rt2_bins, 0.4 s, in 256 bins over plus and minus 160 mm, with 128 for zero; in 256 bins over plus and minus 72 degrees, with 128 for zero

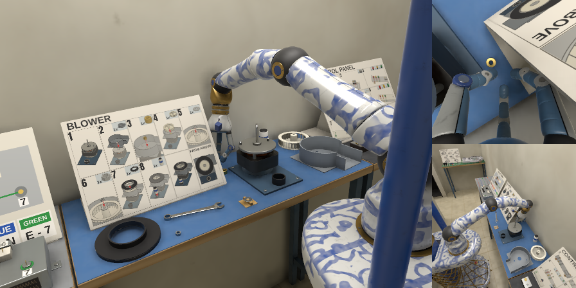R 608 212 868, -20 20 -96, 79 62 -4, 27, tips 0 -21 147, 19 11 147, -19 11 146. Base. Camera -359 518 1351, 88 -28 -39, -33 -94 -7

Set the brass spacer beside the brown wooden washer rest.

0 121 125 127 123 133 111 206 128 128 128 128 128 128 128 128 128 128 128 128
